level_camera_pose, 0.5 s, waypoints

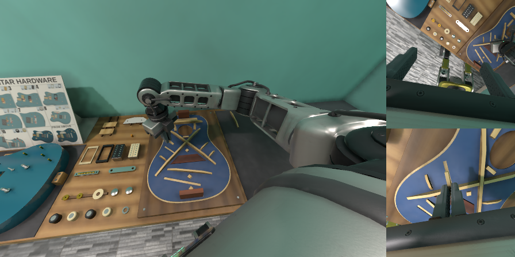R -102 396 321, 8 100 2, 58 -6 81, 5. L -351 -4 197, 0 100 0, 86 0 51, 110. Base. Head -31 46. Camera 493, 0 72 69, 100 0 0
R475599330508600502558494581005 L412499299500600500586500551110 B500500500 E500500

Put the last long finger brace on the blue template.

R475610330508600502558494581000 E501499
